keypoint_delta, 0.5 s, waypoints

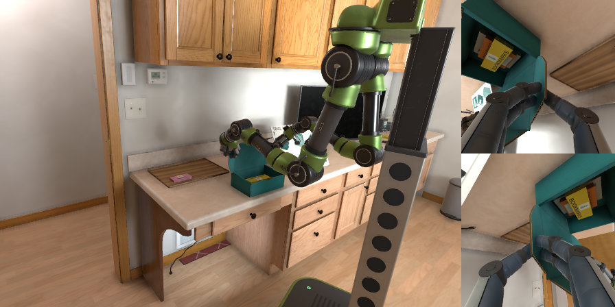R 265 463 1538, -72 70 -2, 5 2 -100, 0, tips 0 -9 144, 12 3 144, -12 8 146. L 29 463 1357, 15 79 60, -96 -3 28, 0, tips 0 10 144, 12 -2 144, -12 -7 146. Base. Camera 1413, 2 32 95, 100 -5 0

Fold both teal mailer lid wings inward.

R497501466507499543496499535t500526484i500483491m500479489 L531500496467500501469500510t500476486i500515492m500521490 B500500500
